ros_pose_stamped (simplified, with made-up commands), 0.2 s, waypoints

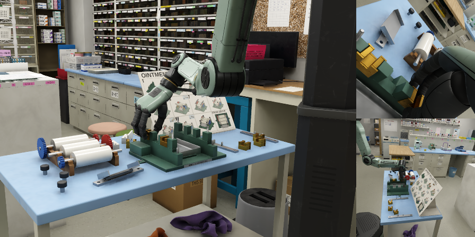R 461 -252 81, 20 -10 -98, 46 89 0, 29, tips 19 31 148, 31 80 149, 9 79 150, -13 52 67. Base. Camera -135 867 420, 39 -89 -22, -92 -40 2
pose: {position: {x: 0.4605, y: -0.2524, z: 0.0815}, orientation: {x: 0.236, y: 0.965, z: -0.024, w: 0.108}}
gripper: {position: 0.0291}
thumb: {thumb_x: 0.0192, thumb_y: 0.0312, thumb_z: 0.1485}
index: {index_x: 0.0309, index_y: 0.0796, index_z: 0.1494}
middle: {middle_x: 0.0085, middle_y: 0.0791, middle_z: 0.1498}
ring: {ring_x: -0.0133, ring_y: 0.0521, ring_z: 0.0669}
base: {forward: 0.0000, left: 0.0000, turn_left: 0.000}

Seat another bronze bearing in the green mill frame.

pose: {position: {x: 0.4607, y: -0.2524, z: 0.0816}, orientation: {x: 0.236, y: 0.965, z: -0.024, w: 0.108}}
gripper: {position: 0.0412}
thumb: {thumb_x: 0.0193, thumb_y: 0.0256, thumb_z: 0.1485}
index: {index_x: 0.0309, index_y: 0.0854, index_z: 0.1494}
middle: {middle_x: 0.0085, middle_y: 0.0860, middle_z: 0.1498}
ring: {ring_x: -0.0133, ring_y: 0.0505, ring_z: 0.0732}
